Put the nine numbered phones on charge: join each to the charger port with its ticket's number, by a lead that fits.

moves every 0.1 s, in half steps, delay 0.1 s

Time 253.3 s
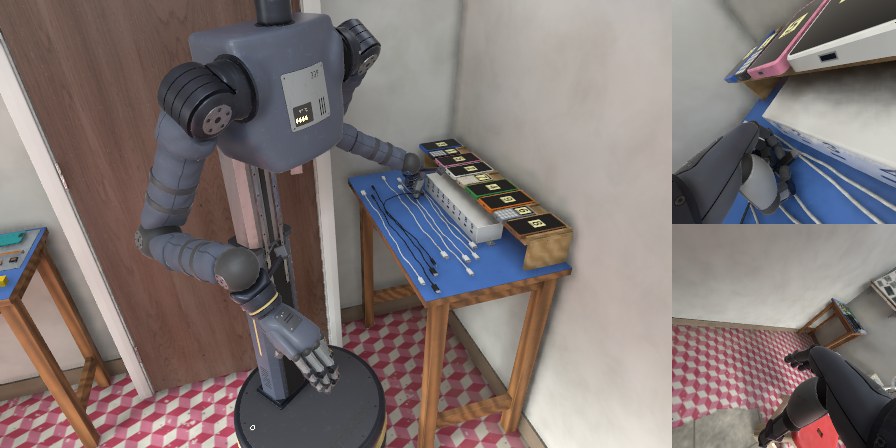C533 R476658387500600500587500451096t515488623i521606624m504606625r487607622l472604602e398627449 L566704614503600508468508405003t517466606i518440608m506457575r490460566l479460559e486618579

Li500501499
hold
hold
Lt500499500
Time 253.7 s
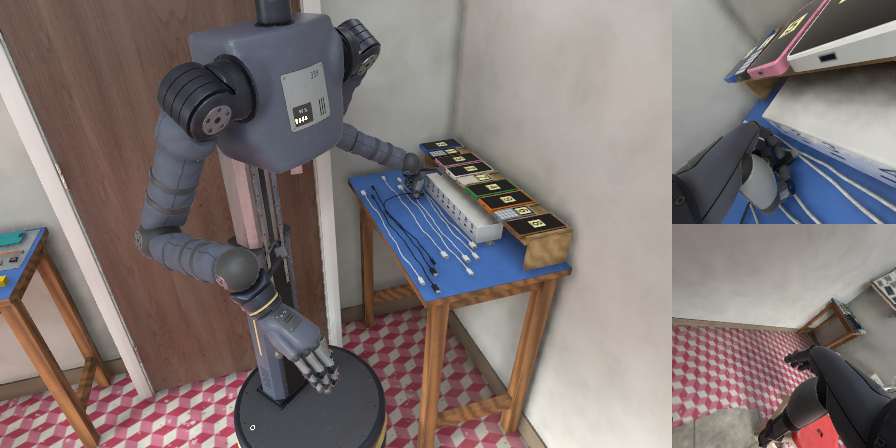C533 R476658387500600500587500451096t515488623i521606624m504606625r487607622l472604602e398627449 L566704614503600507468508405003t517466606i518440608m506457575r490460566l479460559e486618579

Lt501497499i501504499m500500498r500499499l500500499
Lt501494497i501507497m500500497r500500497l500500497
Lt501492497i501508496m500500497l501500497
Lm500500497r500500497
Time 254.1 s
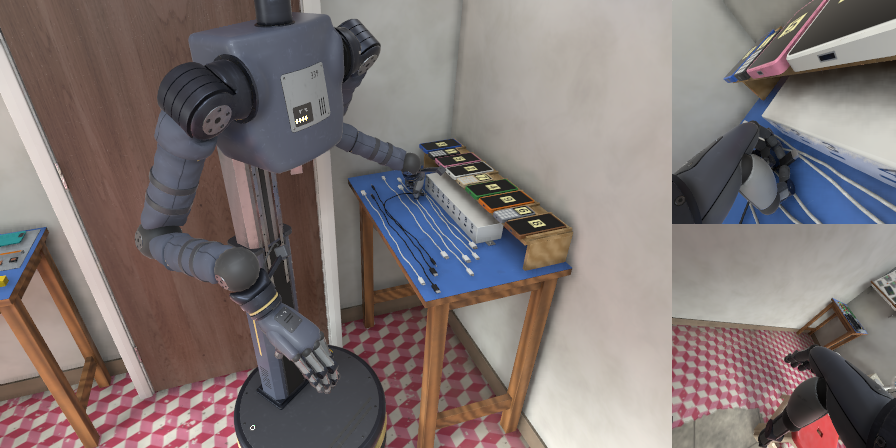C533 R476658387500600500587500451096t515488623i521606624m504606625r487607622l472604602e398627449 L566704614503600507468508405002t517466605i518441607m507457572r490460564l478460557e486619579

Lm500500497r500500497l501499498
Lm500500497l500500498
Lm500500497r500500497l500500498
Lt501491497i501508496m500500497l500500498
L498496502t503482491i504516490m500500497r500499498
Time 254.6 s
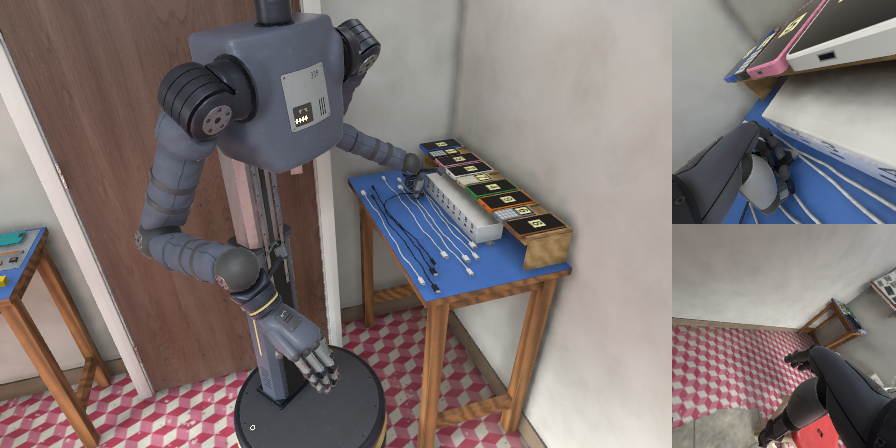C533 R476658387500600500587500451096t515488623i521606624m504606625r487607622l472604602e398627449 L566704614503600507468508405002t517465605i518441607m507456568r490460560l479460554e486619579

L494480501502498500500t504473482i506524482m500499498l500499499
L482462498504490499500t505471479i507527478m500499498r499499499l500499499
L468446495505478495500i507528477m500499498r499499498l500499499e465484500
L457434490506470493500l500499499e465470519
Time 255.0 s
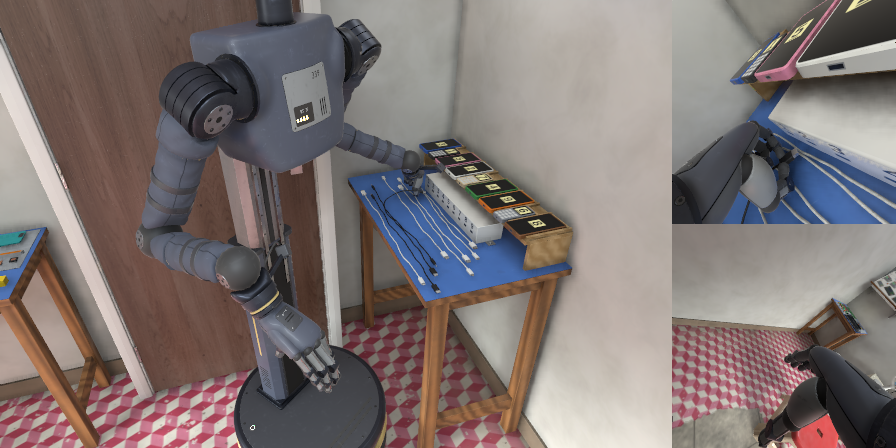C533 R477658387500600500587500451096t515488623i521606624m504606625r487607622l472604602e398627449 L564700614503600509471509405000t518462604i518440608m507456565r490459558l479459552e483618578

L451432489508466493500r500499499e466464523
L461450493508464493500i507529476m500500499r500499499l500500499e479488503
L476478499508462493500e500508490
L503514503508464493500e534530483
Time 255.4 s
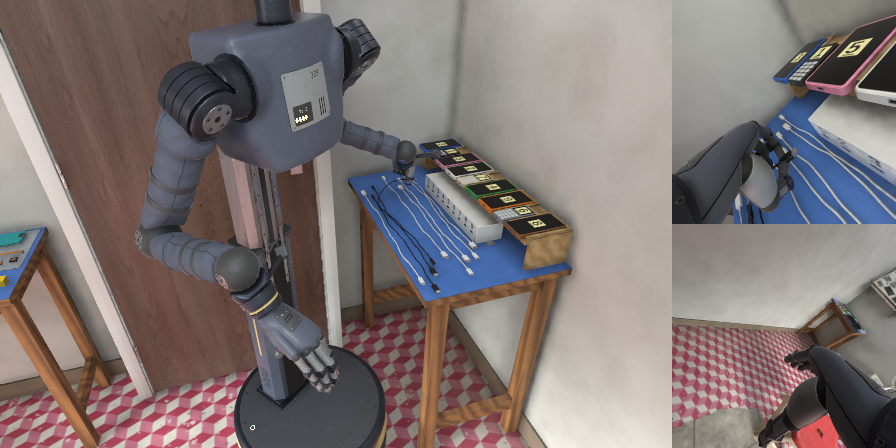C533 R476658387500600500587500451096t515488623i521606624m504606625r487607622l472604602e398627449 L555687612506599516499516401000t518461604i518439608m507455563r490458556l478458551e477613580

L531542507507468495500e562544477
L541552509505476497500e569544474
L539544511505482497500e562532479
L529530508502490498500
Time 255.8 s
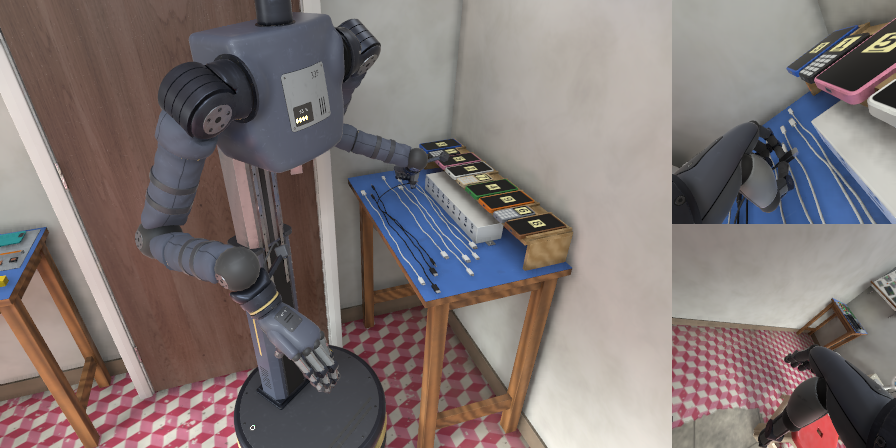C533 R477658387500600500587500451096t515488623i521606624m504606625r487607622l472604602e398627450 L560695614505598521520520404000t518461604i518439608m507455563r490458556l478458551e490622575

L521516507
L512508503
L506502501
L504500501
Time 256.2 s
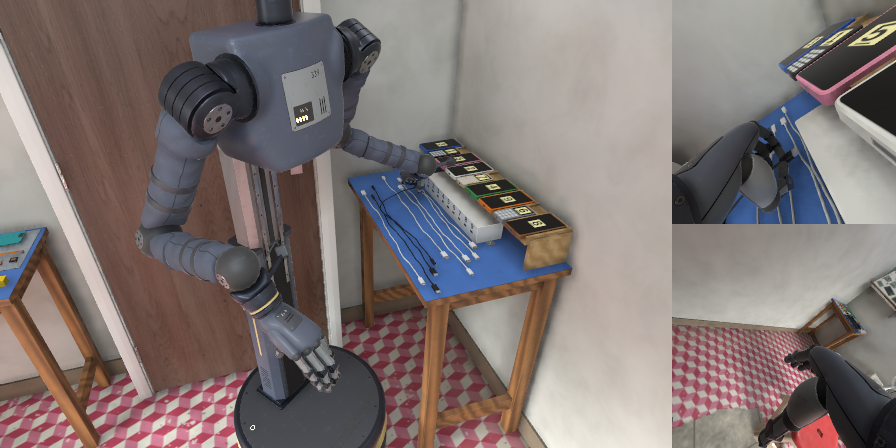C533 R476658387500600500587500451096t515488623i521606624m504606625r487607622l472604602e398627450 L564698615505597522523520405000t518461604i518439608m507455563r490458556l478458551e494623575

hold
hold
hold
L506502499508504508500
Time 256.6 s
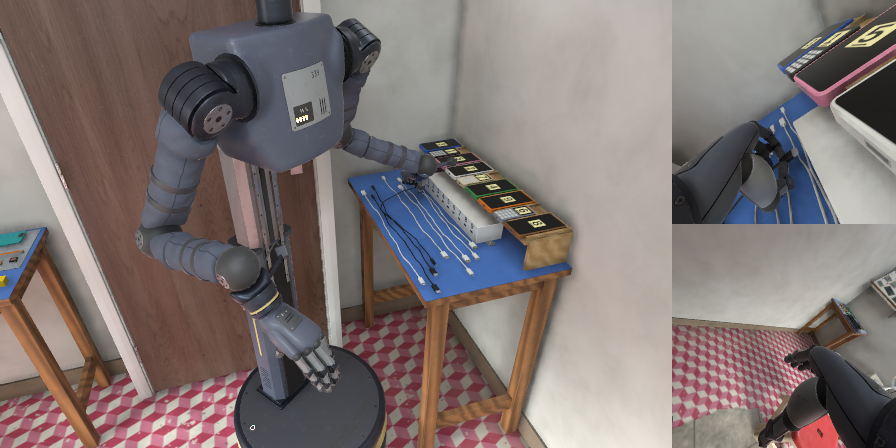C533 R476658387500600500587500451096t515488623i521606624m504606625r487607622l472604602e398627450 L565698616505597522523520405000t518461604i518439608m507455563r490458556l478458551e494623575

L513502499517508516500
L517502498519508516500
L516500502515506514500
L514500503508504508500
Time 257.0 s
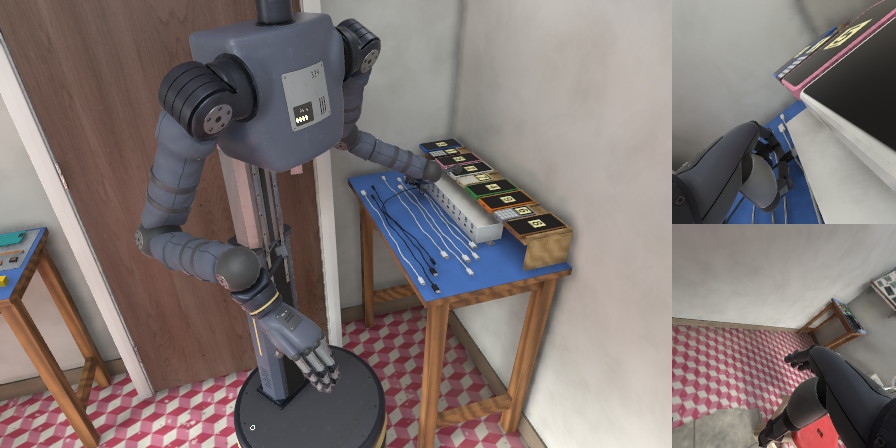C533 R477658387500600500587500451096t515488623i521606624m504606625r487607622l472604602e398627450 L567698616497595532516532407000t518461604i518439608m507455563r490458556l478458551e499624574

L510500502
L508498502500496500500
L508498502500490500500
L512500503500488500500
